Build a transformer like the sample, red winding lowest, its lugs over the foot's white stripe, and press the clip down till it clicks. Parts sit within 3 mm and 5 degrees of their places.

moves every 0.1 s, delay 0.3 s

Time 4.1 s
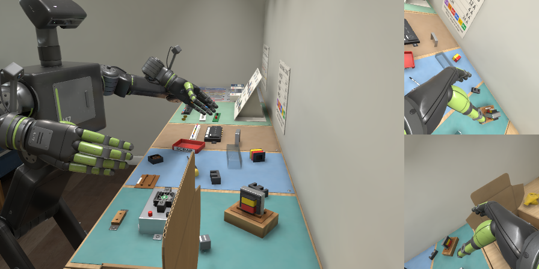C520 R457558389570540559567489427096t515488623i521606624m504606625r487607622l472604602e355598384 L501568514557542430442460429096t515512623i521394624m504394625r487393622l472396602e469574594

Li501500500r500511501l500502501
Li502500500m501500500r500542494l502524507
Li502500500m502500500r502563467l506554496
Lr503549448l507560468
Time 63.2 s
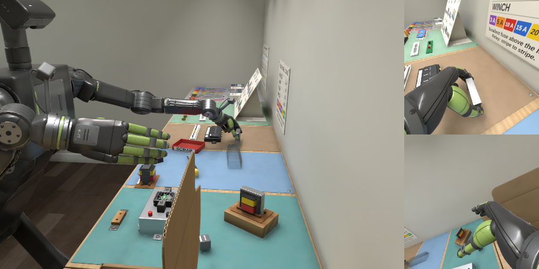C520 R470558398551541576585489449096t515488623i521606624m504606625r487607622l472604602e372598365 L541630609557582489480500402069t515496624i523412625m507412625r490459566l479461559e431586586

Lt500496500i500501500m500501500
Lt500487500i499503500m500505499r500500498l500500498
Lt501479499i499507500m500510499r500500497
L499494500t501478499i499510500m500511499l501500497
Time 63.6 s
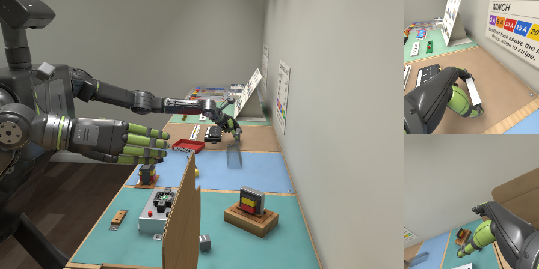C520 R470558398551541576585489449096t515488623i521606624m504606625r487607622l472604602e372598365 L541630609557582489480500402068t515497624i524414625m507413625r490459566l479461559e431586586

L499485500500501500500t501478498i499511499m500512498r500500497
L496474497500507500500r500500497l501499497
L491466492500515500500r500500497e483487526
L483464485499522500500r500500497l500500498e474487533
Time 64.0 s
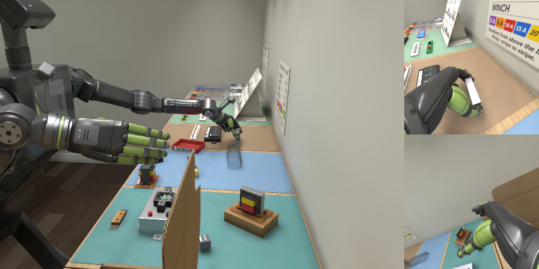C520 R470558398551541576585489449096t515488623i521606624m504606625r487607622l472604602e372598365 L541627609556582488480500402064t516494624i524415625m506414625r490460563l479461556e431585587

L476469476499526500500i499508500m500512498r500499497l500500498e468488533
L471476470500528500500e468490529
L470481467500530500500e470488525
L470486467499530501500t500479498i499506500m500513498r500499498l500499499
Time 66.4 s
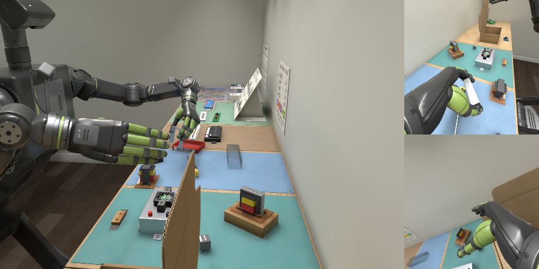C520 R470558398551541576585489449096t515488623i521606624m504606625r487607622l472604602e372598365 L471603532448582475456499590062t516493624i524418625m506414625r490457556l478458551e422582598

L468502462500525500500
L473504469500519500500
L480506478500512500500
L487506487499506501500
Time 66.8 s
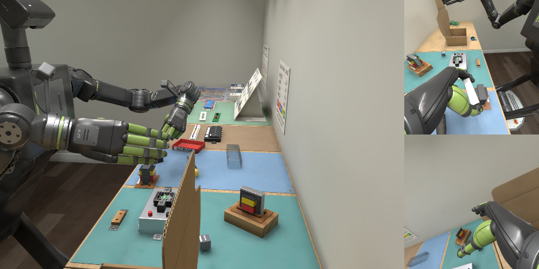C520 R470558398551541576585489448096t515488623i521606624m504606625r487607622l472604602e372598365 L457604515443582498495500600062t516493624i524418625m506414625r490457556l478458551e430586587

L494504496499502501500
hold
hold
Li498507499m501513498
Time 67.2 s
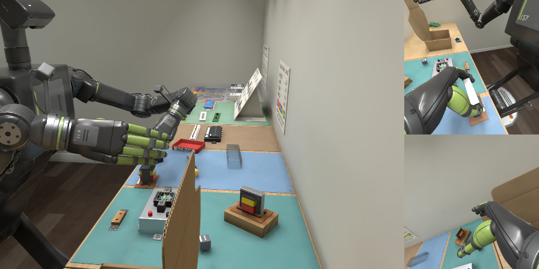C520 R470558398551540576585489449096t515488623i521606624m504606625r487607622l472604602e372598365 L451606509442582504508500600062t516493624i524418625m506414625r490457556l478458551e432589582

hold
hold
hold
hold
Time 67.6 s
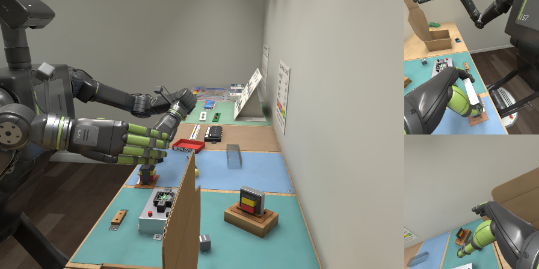C520 R470558398551541576585489449096t515488623i521606624m504606625r487607622l472604602e372598365 L451606509442582504507500600062t516493624i524418625m506414625r490457556l478458551e432589582

L499500502
hold
hold
hold
L498499501500501499500
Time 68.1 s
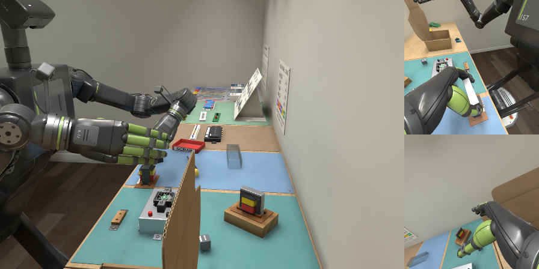C520 R470558398551541576585489449096t515488623i521606624m504606625r487607622l472604602e372598365 L451606509442582504507500600062t516493624i524419625m506414625r490457556l478458551e432589582

L497500502500501498500
L496501502499502497500
L495501502499502497500
L494501503499502497500
L495500503
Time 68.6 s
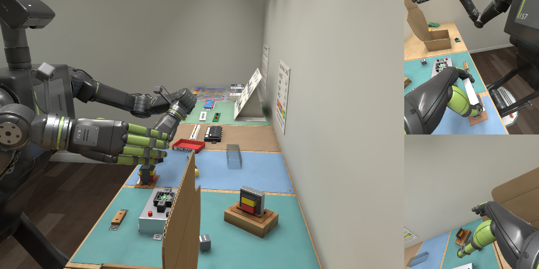C520 R470558398551541576585489449096t515488623i521606624m504606625r487607622l472604602e372598365 L451607509443582505508500600062t516493624i524419625m506414625r490457556l478458551e432589583

L495500503499501498500
L495501502499502497500t498479498i498505500m501513498
L496502502
L498503501
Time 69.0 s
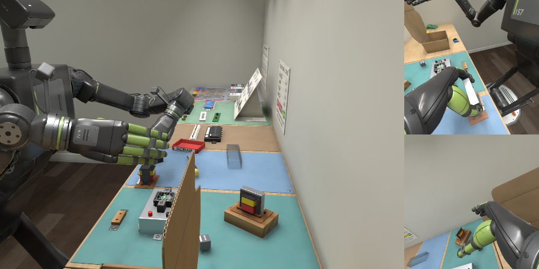C520 R470558398551541576585489449096t515488623i521606624m504606625r487607622l472604602e372598365 L449607510447585505511501599062t516493624i524419625m506414625r490457556l478458551e430589584

L499504501
L499505501
L499505501
L499504501
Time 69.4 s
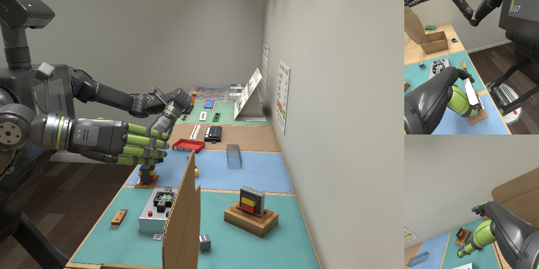C520 R470558398551541576585489449096t515488623i521606624m504606625r487607622l472604602e372598365 L448609511449586505513501599062t514493624i524418625m506413625r490457556l478458551e430590585

L499504500t501479498
L499505500
L499505501
L499504501
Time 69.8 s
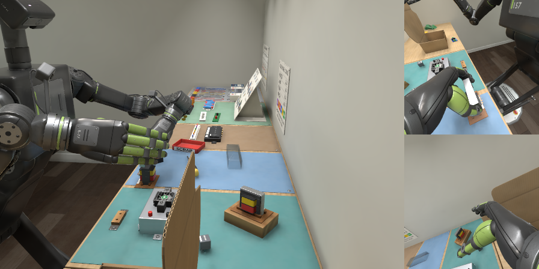C520 R470558398551541576585489449096t515488623i521606624m504606625r487607622l472604602e372598365 L448611511449586505513501599062t514493624i524418625m506413625r490457556l478458551e429591585

L499504501
L499504501
L499504501
L499504501
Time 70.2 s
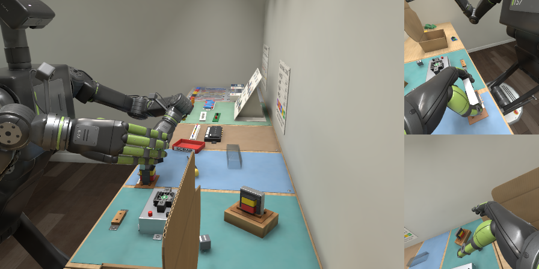C520 R470558398551541576585489449096t515488623i521606624m504606625r487607622l472604602e372598365 L448613511449586505513501599062t515493624i524418625m506413625r490457556l478458551e429592585

L499504501
L499504501
L499505501
L499505501
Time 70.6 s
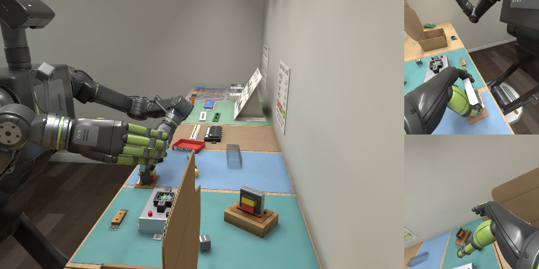C520 R470558398551541576585489449096t515488623i521606624m504606625r487607622l472604602e372598365 L448616511449586505513502599062t515493624i524418625m506413625r490457556l478458551e428592585

L499504501e500499501
L499504501e500498501
L500504501
L499505501
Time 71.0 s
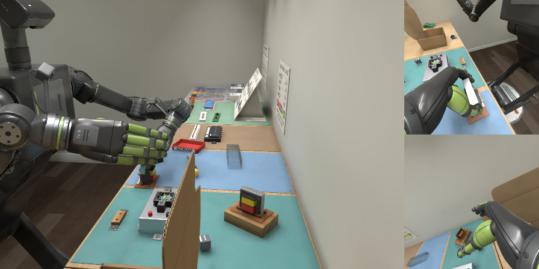C520 R470558398551541576585489449096t515488623i521606624m504606625r487607622l472604602e372598365 L448618511449586505513502599062t515493624i524418625m506413625r490457556l478458551e427593585

L499505501
L499504501
L499504501500500499500
L499504501
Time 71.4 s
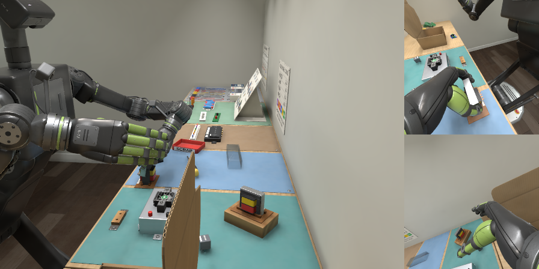C520 R470558398551541576585489449096t515488623i521606624m504606625r487607622l472604602e372598365 L448621511449586505513502599062t515493624i524418625m506413625r490457556l478458551e427593585

L499504501
L499505501
L499505501
L499504501
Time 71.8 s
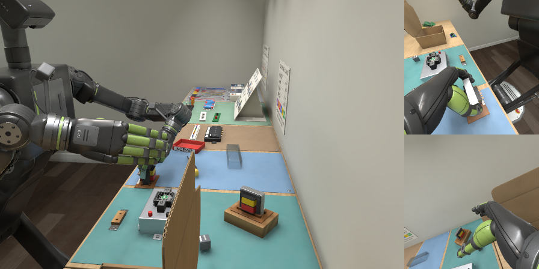C520 R470558398551541576585489449096t515488623i521606624m504606625r487607622l472604602e372598365 L448623511449586505513501599062t515493624i524418625m506413625r490457556l478458551e427594585

L499504501
L499503501
L500502501
hold
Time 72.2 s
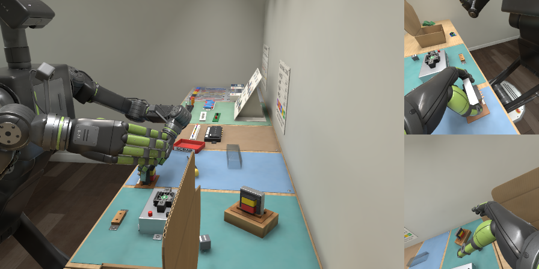C520 R470558398551541576585489449096t515488623i521606624m504606625r487607622l472604602e372598365 L448625510450586505513501599062t515493624i524418625m506413625r490457556l478458551e426595585

hold
hold
L499500501t502468495i498512499m501519497
L499502501t503458491i498518498m500524495
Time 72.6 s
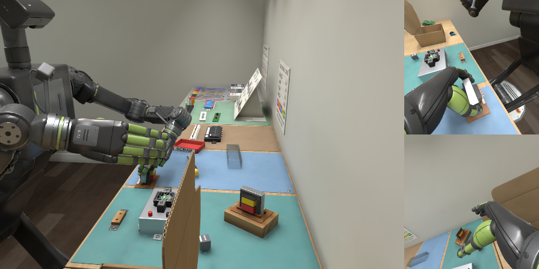C520 R470558398551541576585489449096t515488623i521606624m504606625r487607622l472604602e372598365 L448626510450586505513501599062t515493624i524418625m506413625r490457556l478458551e426595585

L499504501t503457490
L499505501t502455488i498519497m500527493
L499507502
L499509502
L498511502
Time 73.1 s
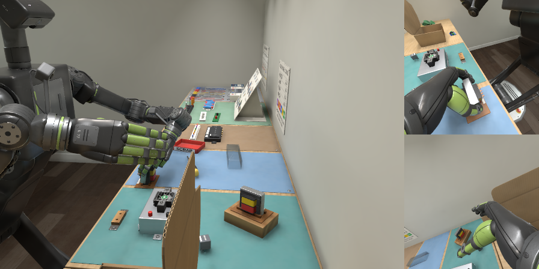C520 R470558398551540576585489449096t515488623i521606624m504606625r487607622l472604602e372598365 L448627510450586505513501599060t517492624i524420625m506414625r490457556l478458551e426596585

L498513502t501455489m498525495
L497514503
L497516503
L500499501500500500500
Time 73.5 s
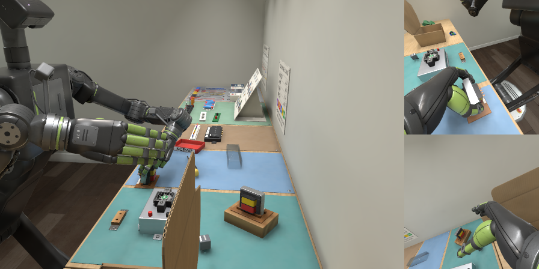C520 R469558398551540576585489449096t515488623i521606624m504606625r487607622l472604602e372598365 L448627510450586505513502599059t518492624i525422624m508414624r490457556l478458551e426596584

hold
hold
Lm501527493
hold
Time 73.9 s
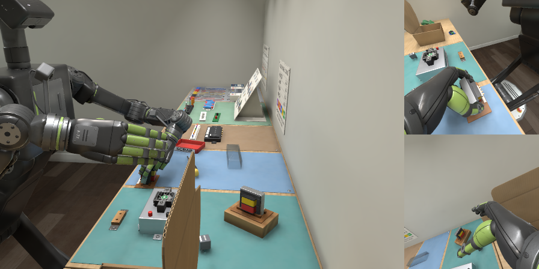C520 R470558398551540576585489448096t515488623i521606624m504606625r487607622l472604602e372598365 L448628510450587506514501599057t518491624i523426624m505413625r490457556l478458551e426596584

hold
hold
L499500501t502451485i499515497m499530492
L499502501t502449484i499516497m499531492
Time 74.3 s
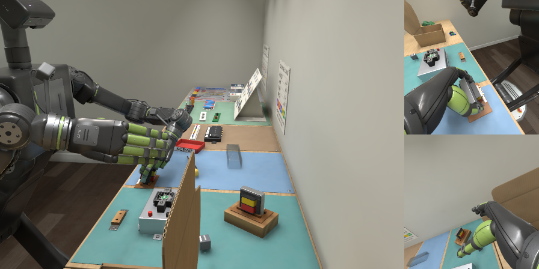C520 R470558398551541576585489449096t515488623i521606624m504606625r487607622l472604602e372598365 L449628510450587505513502599056t518491624i523426624m506413625r490457556l478458551e426596584

L499504501m500531491
L500505500i499517496
L500507500
L500509501
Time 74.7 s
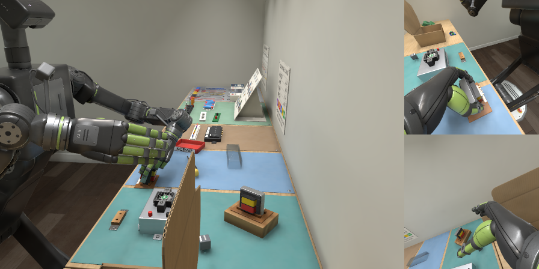C520 R470558398551540576585489449096t515488623i521606624m504606625r487607622l472604602e372598365 L448628510450587505513502599056t519490624i523426625m505413625r490457556l478458551e426596584

L499510501
L499511501
L499513502t500448483m499529492
L499515502
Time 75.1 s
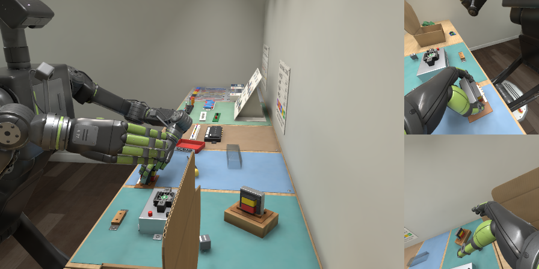C520 R469558398551540576585489449096t515488623i521606624m504606625r487607622l472604602e372598365 L449629510450587504513503599056t521491624i524426624m506414625r490457556l478458551e426597584

L498517502
L498519502
L497518502
L495519502
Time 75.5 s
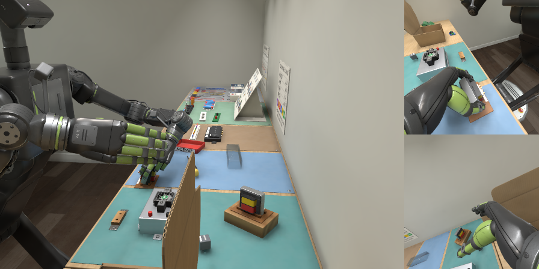C520 R469558398551540576585489449096t515488623i521606624m504606625r487607622l472604602e372598365 L449630510451587505514503599056t523491624i525426624m506414624r490457556l478458551e426597583

L494520502
L500500501500500500500
hold
hold
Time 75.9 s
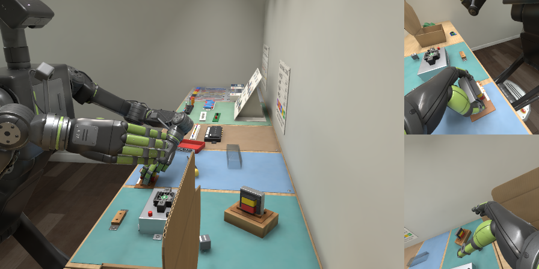C520 R469558398551540576585489449096t515488623i521606624m504606625r487607622l472604602e372598365 L450631510451587503514504599056t523491624i525426624m506415624r490458556l478458551e426597583

hold
hold
hold
L499499500t499455488i498515497m500525495
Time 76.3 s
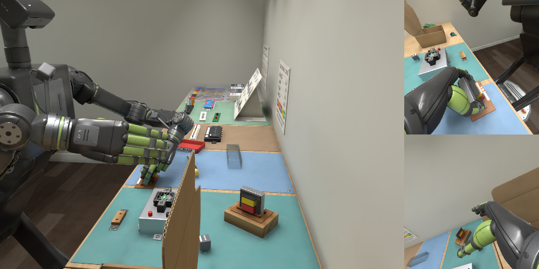C520 R470558398551541576585489449096t515488623i521606624m504606625r487607622l472604602e372598365 L450631510451587502514505599056t521491624i524426624m505414625r490457556l478458551e425598583

L499497500t499480498i499506499m500511499
Lt500501500i500499500m500499500
Lt500503500i500497500m500498500
Lt501504499i500495500m500496500
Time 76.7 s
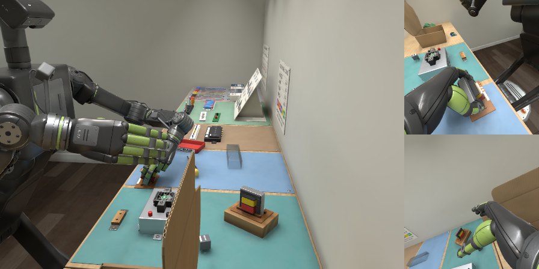C520 R470558398551541576585489449096t515488623i521606624m504606625r487607622l472604602e372598365 L450631510451587502514505599056t521491624i524426624m505414625r490457556l478458551e426597583

Lt498512499i500483501m501486500r500501502l500501503
Lt496513499i500480501m501485500r500502506
Lt495507500i500486500m501493500l501502506
Lt496500501m501503500
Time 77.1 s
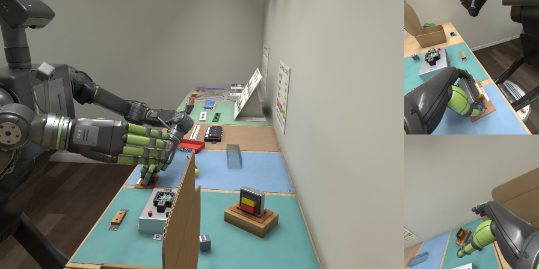C520 R470558398551541576585489449096t515488623i521606624m504606625r487607622l472604602e372598365 L450630510451587503514504599065t521496624i524421625m505410625r490457556l478458551e426597583

L500498501t498497501m501506500r500500502l500500503
L501494501r500500502l500500502
L502488501r500500502l500500502
L504483500500500499500t499499500r500500502
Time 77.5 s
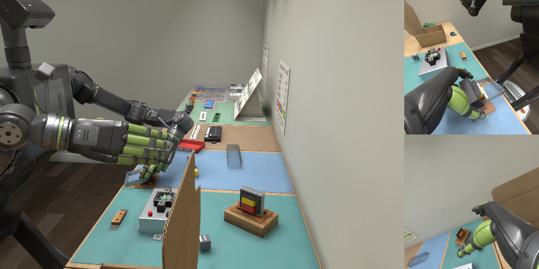C520 R470558398551541576585489449096t515488623i521606624m504606625r487607622l472604602e372598365 L450630510451587503514504599086t516504624i524404625m506402625r490459562l479460557e426597583

L505481500500500497500r500500502
L501485500499500491500
L497489500499500485500
L496492500499500483500
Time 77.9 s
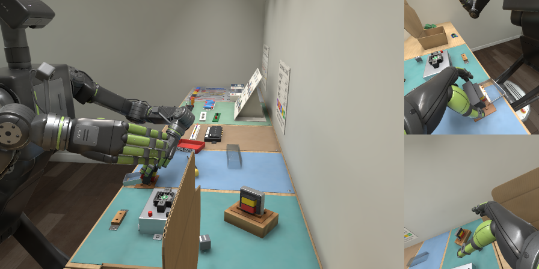C520 R470558398551541576585489449096t515488623i521606624m504606625r487607622l472604602e372598365 L452625509452588503514504599084t515503625i524404625m506404625r490459565l478461559e427596583

L496493500499500484500
L496494501499500486500
L497496501499500489500
L498497500500500493500
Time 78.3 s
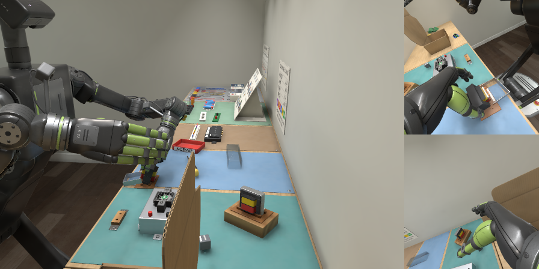C520 R470558398551540576585489449096t515488623i521606624m504606625r487607622l472604602e372598365 L452621509472596502514502599084t515503625i524404625m506404625r490459566l478460559e426593587

L499499500500500496500
hold
L499499501
hold
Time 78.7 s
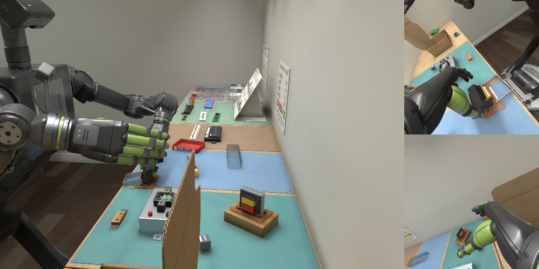C520 R470558398551541576585489449096t515488623i521606624m504606625r487607622l472604602e372598365 L452620509487599501514501599084t515503625i524404625m506404625r490459566l478460559e423592591

hold
L499506501500498502500
L499513502500495503500
L498517503501494504500
L498518502501493505500
L497519501
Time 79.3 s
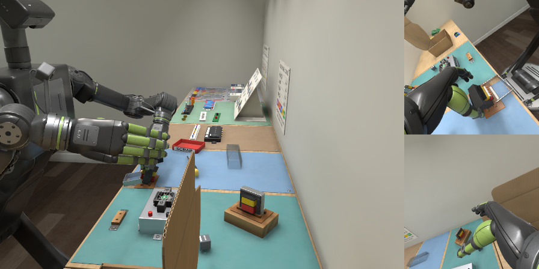C520 R470558398551541576585489449096t515488623i521606624m504606625r487607622l472604602e372598365 L452622509485599501512501599084t515503625i524404625m506404625r490459566l478460559e422593591

L496518501
L496512501
L497507501
L498503501
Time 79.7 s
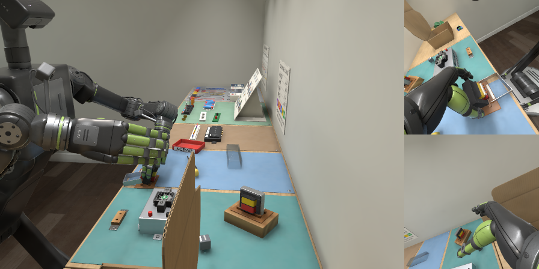C520 R470558398551541576585489449096t515488623i521606624m504606625r487607622l472604602e372598365 L451629509480598501504500600084t515503625i524404625m506404625r490459566l478460559e419595591

L499501500
L499500500
hold
hold
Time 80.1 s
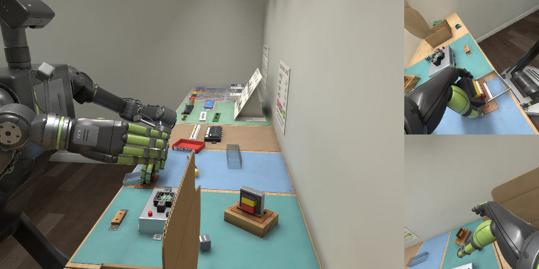C520 R470558398551541576585489449096t515488623i521606624m504606625r487607622l472604602e372598365 L450633510480598501505500600084t515503625i524404625m506404625r490459566l478460559e418596592

L499499501
Lt500496500i499506500m500505500
hold
Lt500496500i500506500m500505500
Lt500496500i500506500m500505500
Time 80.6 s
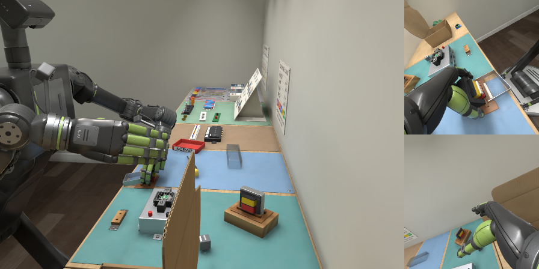C520 R470558398551541576585489449096t515488623i521606624m504606625r487607622l472604602e372598365 L450633509480598501505500600083t515502625i524404625m506404625r490459566l478460559e418597592

Lt500496500i500506500m500505500
Li500506500m500505500
Lt500496500i500506500m500505500
Li500501500m500505500
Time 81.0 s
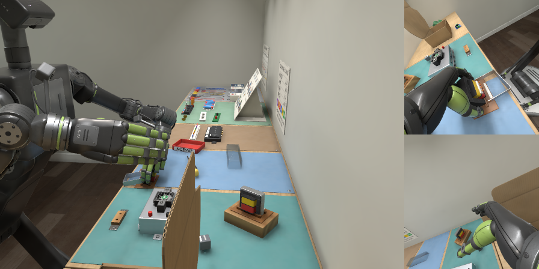C520 R470558398551541576585489449096t515488623i521606624m504606625r487607622l472604602e372598365 L450633509480598501505500600071t515497625i524412625m506410625r490459566l478460559e418597592

Lt500496500m500501500
Lt500495500i500503500m500502500
Lt501483499i499510500m500508499r500500498l501500498
Lt501472496i499516498m500515497r500500497
Lt502469495i499517498m499516496l501500497
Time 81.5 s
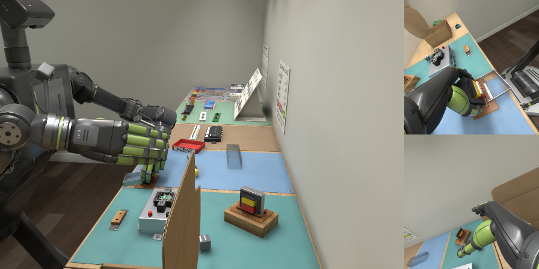C520 R470558398551541576585489449096t515488623i521606624m504606625r487607622l472604602e372598365 L450633509480598501505500600061t515492625i524416625m506416625r490459565l479460559e418597592

L500497501t502468494i499519497m499518496r500500497
L500495501500501499500r500500497l500500498
L499494500500501496500r500500497l500500498
L498495500500501493500t502467494i499518498m500516496r500500497l500500498
L497496500500500492500
L497497500499500492500r500499497l500499498
